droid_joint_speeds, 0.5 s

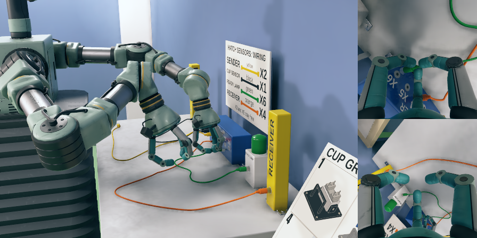R joints 41 69 -31 130 105 -128 -28, 436 -413 141, 39 -20 -90, -40 84 -35, 34, tips 0 -25 133, 21 12 132, -21 12 133. L joints 89 -6 -110 55 -99 66 -141, 603 -127 43, 16 -24 -96, -98 3 -17, 7, tips 0 11 132, 11 -5 133, -10 -4 133. Torso joints 395. Base. Camera 242 -1378 530, 19 94 -27, 98 -20 -3

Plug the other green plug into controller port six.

[0.00, 0.00, 0.00, 0.00, 0.00, 0.00, 0.00, 0.76, 0.000, 0.000, 0.000, 0.000, 0.000, 0.000, 0.000, 0.000, 0.000, 0.02, 0.04, -0.01, 0.15, -0.04, -0.03, 0.14, 0.98, 0.000, -0.002, 0.001, -0.003, 0.002, -0.001, 0.000, 0.000, 0.000, 0.000, 0.000, 0.000, 0.000]
